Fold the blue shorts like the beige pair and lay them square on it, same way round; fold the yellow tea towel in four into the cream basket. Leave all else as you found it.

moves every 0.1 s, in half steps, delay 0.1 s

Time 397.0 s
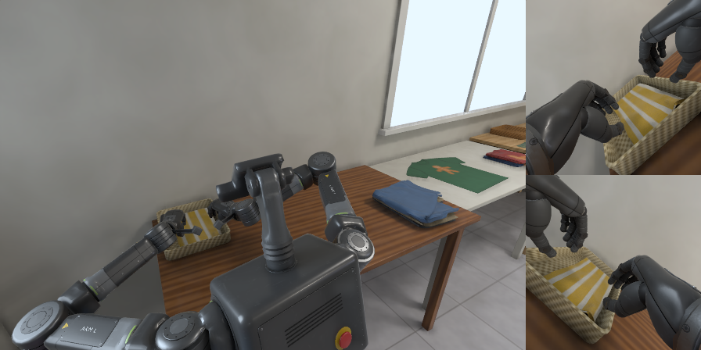C525 R449648473463584540444445562027t515526625i521568625m504568625r488569621l472571609e551598468 L420648459494584554510554417027t515474624i521432626m504432625r487432622l472429609e380634349

R521486485t500484500i500516500m500516500r500514500l500516500 L506486477502500501500t500516500i500484500m500484500r500484500l501484500
R524482482502500501500t500482500i500517500m500517500r500516500l500515499 L507482473t500517500i500483500m500483500r500485500l501485499e495488482
R527482478t500482500i500517500m500517500r500517500l500514496 L508482469502500501500t500518500i500483500m500483500r500482500l500486497
R531480479501500502500t500486500i500514500m500514500r500515500l500511496 L509480467502500501500t500515500i500487500m500486500r500485500l500490496
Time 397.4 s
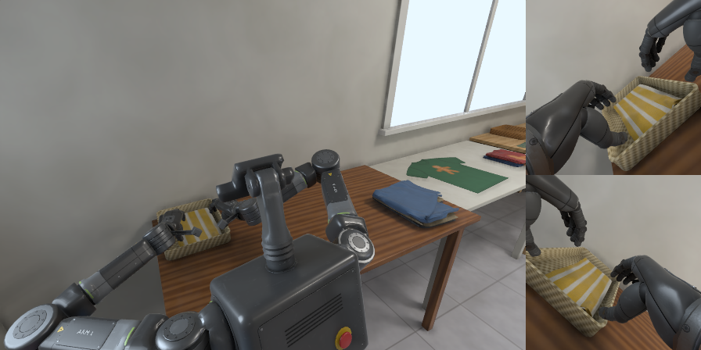C525 R453646470463583541444445561068t515506625i521589626m504588625r488588622l472591609e554596467 L421646455494583555510555417067t515494625i521411626m504412626r487412622l473409608e380633346

R530478481501500502500 L509480467l500493497
R529480479 L509478467502500501500
R529480479502500501500e519486493 L509480467502500501500
R529482479e521486493 L506482469502500501500
